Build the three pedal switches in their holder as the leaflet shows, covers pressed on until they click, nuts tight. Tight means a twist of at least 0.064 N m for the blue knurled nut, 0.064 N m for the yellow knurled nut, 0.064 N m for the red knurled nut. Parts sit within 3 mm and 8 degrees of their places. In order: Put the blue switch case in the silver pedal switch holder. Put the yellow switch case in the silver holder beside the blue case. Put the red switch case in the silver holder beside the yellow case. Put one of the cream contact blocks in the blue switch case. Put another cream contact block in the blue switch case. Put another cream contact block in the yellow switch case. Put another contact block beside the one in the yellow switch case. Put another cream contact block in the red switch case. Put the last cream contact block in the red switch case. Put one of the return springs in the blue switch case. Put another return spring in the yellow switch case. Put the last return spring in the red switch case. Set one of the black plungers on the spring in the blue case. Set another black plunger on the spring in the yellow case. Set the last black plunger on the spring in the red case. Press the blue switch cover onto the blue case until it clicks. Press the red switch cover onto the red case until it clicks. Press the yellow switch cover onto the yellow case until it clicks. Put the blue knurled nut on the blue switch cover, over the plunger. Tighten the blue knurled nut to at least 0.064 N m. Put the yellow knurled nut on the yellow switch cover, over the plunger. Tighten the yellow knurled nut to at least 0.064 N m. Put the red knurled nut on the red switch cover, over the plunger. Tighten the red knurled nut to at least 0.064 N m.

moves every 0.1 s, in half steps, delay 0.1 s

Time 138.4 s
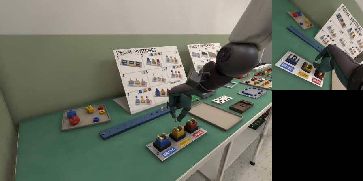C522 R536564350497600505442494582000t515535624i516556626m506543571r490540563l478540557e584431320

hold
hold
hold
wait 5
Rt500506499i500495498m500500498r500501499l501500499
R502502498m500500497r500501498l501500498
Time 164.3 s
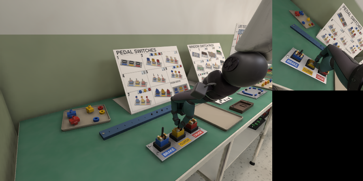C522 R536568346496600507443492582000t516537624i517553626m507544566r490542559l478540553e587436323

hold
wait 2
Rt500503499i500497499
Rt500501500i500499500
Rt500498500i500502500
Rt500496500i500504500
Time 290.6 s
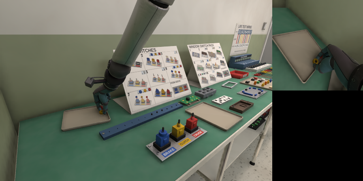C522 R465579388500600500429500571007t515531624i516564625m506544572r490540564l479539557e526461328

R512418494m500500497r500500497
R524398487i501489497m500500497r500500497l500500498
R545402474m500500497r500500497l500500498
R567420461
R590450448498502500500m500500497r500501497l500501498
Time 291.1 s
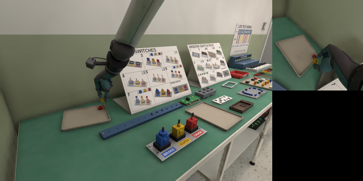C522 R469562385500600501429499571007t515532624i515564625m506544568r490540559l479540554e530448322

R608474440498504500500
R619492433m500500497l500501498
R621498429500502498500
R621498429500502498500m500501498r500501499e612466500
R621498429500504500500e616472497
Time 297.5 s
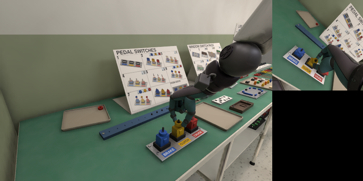C522 R537566347500600499434500575009t517531624i515565625m506545570r490542562l479541556e596435320

Rt494497500i504503500
Rt488501500i510499500
Rt485506500i514495500
Rt488508500i511492500
Rt496509499i505492499
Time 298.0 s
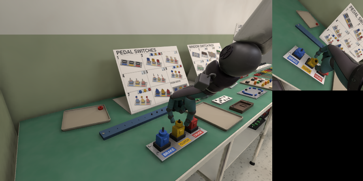C522 R537566347500600499434500575010t503530625i527565625m506545570r490542562l479541556e596435320

Rt504510499i498490498
Rt508511499i494490498
Rt509506500
Ri495494498
Rt509505499
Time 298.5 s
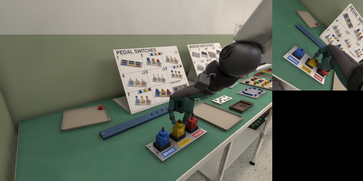C522 R537566347500600499434500575000t503537625i527559626m506545570r490542562l479541556e596435320

Rt509505498i495494497
Rt510506498i494494497
Rt511507497i494493497
R500500498t510508497i494492497
Rt510510497
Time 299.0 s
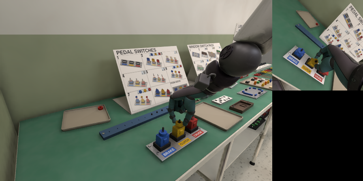C522 R537566347500600499434500575007t510532625i520563625m506545570r490542562l479541556e596435320

hold
Rt503500500i498501500
Rt501497499i498504500
Rt501496500i499505500
Rt497497500i502504500
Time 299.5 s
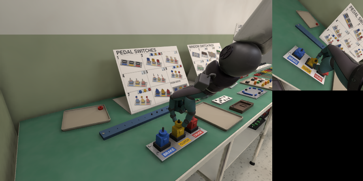C522 R537566347500600499434500575011t516530624i515566625m506545570r490542562l479541556e596435320

Rt491499500i508501500
Rt486504500i513496500
Rt486507500i513493500
Rt492508500i507492500
Rt501509500i500491499
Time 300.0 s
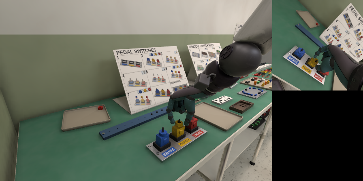C522 R537566347500600499434500575008t501532625i529563625m506545570r490542562l479541556e596435320

Rt507511499i495490498
Rt508510498i494490497
Rt508506499i495494498
Rt509505499
Rt510505499i496494497
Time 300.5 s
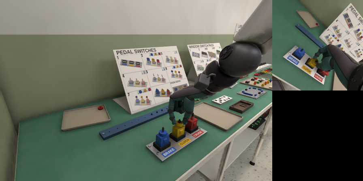C522 R537566347500600499434500575000t503537624i526559626m506545570r490542562l479541556e596436320

Rt510506498i495494497
Rt511507498i494493497
Rt511508497i494493497
Rt510509497i494492497
Rt509510496
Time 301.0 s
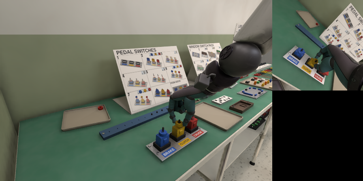C522 R537566347500600499434500575007t511532625i519563625m506545570r490542562l479541556e596436320

Rt506510497
Rt502498499i499502500
Rt500495500i499505500
Rt498496500i500505500
Rt493498500i506503500
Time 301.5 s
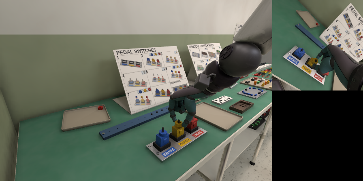C522 R537566347500600499434500575012t517529624i515566625m506545570r490542562l479541556e596436320

Rt487502500i511498500
Rt485506500i514494500
Rt490508500i510492500
Rt498509499i503492499
Rt505510499i497490498
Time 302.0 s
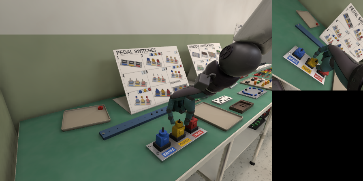C522 R537566347500600499434500575005t500533625i530562625m506545570r490542562l479541556e596435320

Rt508510499i494490497
Rt508506500i495493498
Rt508505499
Rt509505499i495494498
Rt510506498i495494497
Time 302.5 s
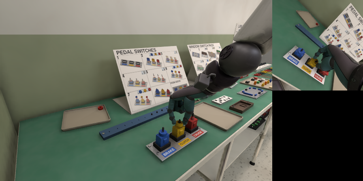C522 R537566347500600499434500575001t504536624i526559625m506545570r490542562l479541556e596435320

Rt511506498i494494497
Rt511508497i494493497
Rt510509497i494492497
Rt509510497
Ri498491498
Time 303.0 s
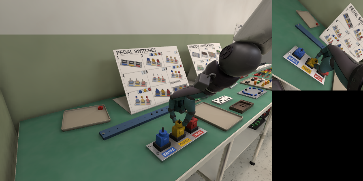C522 R537566347500600499434500575007t512532625i517563625m506545570r490542562l479541556e596435320

Rt503499499i499501500
Rt501496500i499504500
R500500498t500495500i499504500
Rt496497500i503503500
Rt490500500i509500500
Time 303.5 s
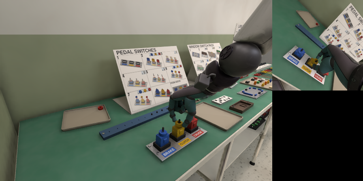C522 R537566347500600499434500575013t516528624i515567625m506545570r490542562l479541556e596436320

Rt486505500i514496500
Rt487507500i513493500
Rt494509500i506492500
Rt502510499i498491498
Rt508511499i494490497
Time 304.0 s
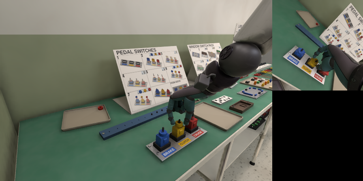C522 R537566347500600499434500575003t500535625i530560625m506545570r490542562l479541556e596436320

Rt509507500
Ri496493498
Rt509505499i496494498
Rt509506498i495494498
Rt510506497i494494497
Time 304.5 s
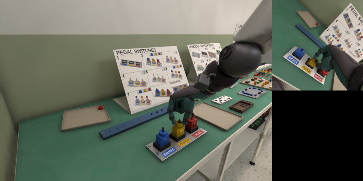C522 R537566347500600499434500575002t504536625i526560625m506545570r490542562l479541556e596436320

Rt511507497i494493497
Rt511508497i494493497
Rt510509497i495492497
Rt508510497
Rt503500500i497501500
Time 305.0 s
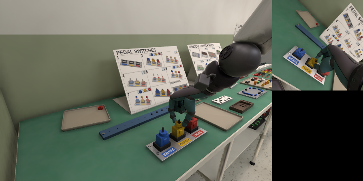C522 R537566347500600499434500575008t514532625i517563625m506545570r490542562l479541556e596436320

Rt502497500i499503500
Rt501496500i499505500
Rt498496500i501503500
Rt492499500i507501500
Rt486503500i512497500
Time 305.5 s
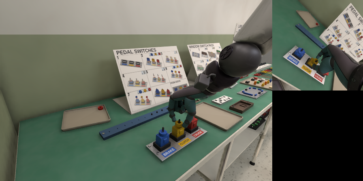C522 R537566347500600499434500575014t515527625i516568625m506545570r490542562l479541556e596436320

Rt485507500i513494500
Rt491508500i509493500
Rt500509499i502492499
Rt507511499i496490498
Rt509510498i494489497
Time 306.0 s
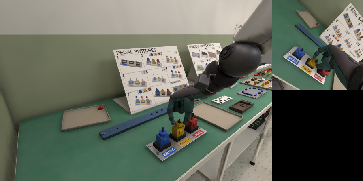C522 R537566347500600499434500575001t501537625i529560625m506545570r490542562l479541556e596436320

Rt508505499i495493498
Rt508505499
Rt509505499i495494497
Rt510506498i495494497
Rt511506498i494494497
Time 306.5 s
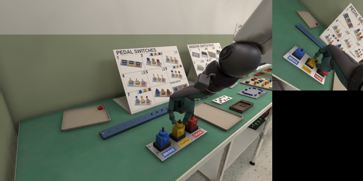C522 R537566347500600499434500575002t505535624i525560625m506545570r490542562l479541556e596436320

Rt511507497i494493497
Rt510508497i494492497
Rt509510497
Ri498491498
Rt503499500i499502501
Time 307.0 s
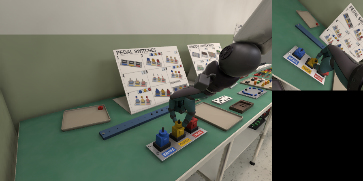C522 R537566347500600499434500575008t515531624i516563625m506545570r490542562l479541556e596436320

Rt501496500i499505500
R500500498
Rt495497500i504503500
Rt488501500i510499500
Rt485505500i514495500
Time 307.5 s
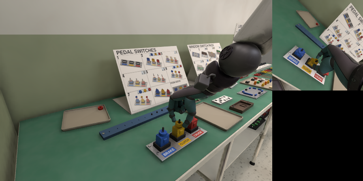C522 R537566347500600499434500575014t514527625i517568625m506545570r490542562l479541556e596436320

Rt488508500i511493500
Rt496509499i505492499
Rt504510499i498491498
Rt508511498i494489497
Rt509506500i495492498
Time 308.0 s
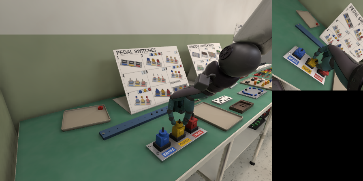C522 R537566347500600499434500575000t502537624i529559625m506545570r490542562l479541556e596436320

Ri495493498
Rt509505500i495494498
R502500498t510506498i495494497
Rt511506498i495494497
Rt511507497i494493497
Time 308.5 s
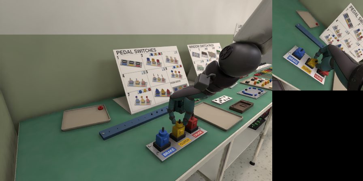C522 R537566347500600499434500575004t506535625i524561625m506545570r490542562l479541556e596436320

Rt510508497i494492497
R500500498t509509497i495491497
Rt508510497
Rt504500499i498501500
Rt502497499i499504500
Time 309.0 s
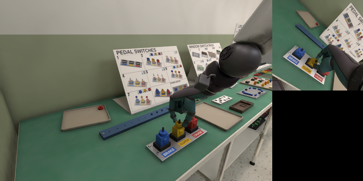C522 R537566347500600499434500575008t515531625i515563625m506545570r490542562l479541556e596436320

Rt501496499i500505500
Rt497497500i502503500
Rt491500500i508501500
Rt486504500i513496500
Rt485507500i513493500
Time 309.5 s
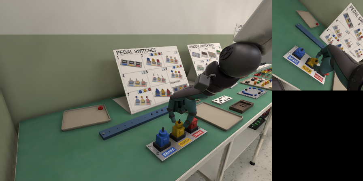C522 R537566347500600499434500575014t511528624i520568625m506545570r490542562l479541556e596436320

Rt492508500i507492499
Rt501509500i500491499
Rt507511499i495490498
Rt508510499i494490498
Rt508506500i495494498
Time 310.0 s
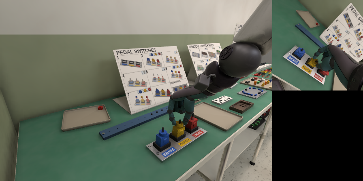C522 R537566347500600499434500575000t502537624i528558625m506545570r490542562l479541556e596436320

Rt509505500
Rt510505499i496494498
Rt511506498i495494497
Rt511506497i494494497
Rt511507497i494493497
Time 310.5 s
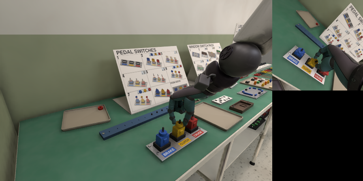C522 R537566347500600499434500575004t506534625i523561626m506545570r490542562l479541556e596436320

Rt510509497i494492497
Rt509510497
hold
Rt502498499i499502500
Rt500496500i499505500
